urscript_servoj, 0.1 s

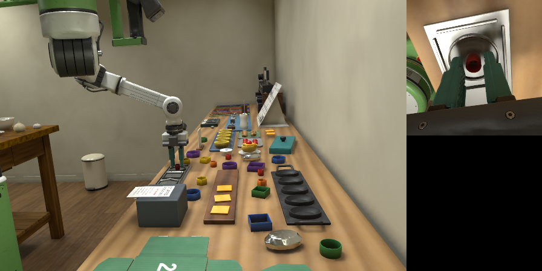R joints -116 85 116 100 -80 -65 103, 494 383 33, 0 0 -100, 100 0 0, 26. Torso joints 499. Base. Camera 779 -837 386, -14 97 -20, 99 13 -6
servoj([-2.0281, 1.4797, 2.0239, 1.7449, -1.3921, -1.1431, 1.7982])
rq_move(184)
set_torso([0.499])
set_base([0.000, 0.000, 0.0000])

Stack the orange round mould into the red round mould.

servoj([-1.9822, 1.5120, 1.9802, 1.7271, -1.4444, -1.1764, 1.7314])
rq_move(144)
set_base([0.000, 0.000, 0.0002])
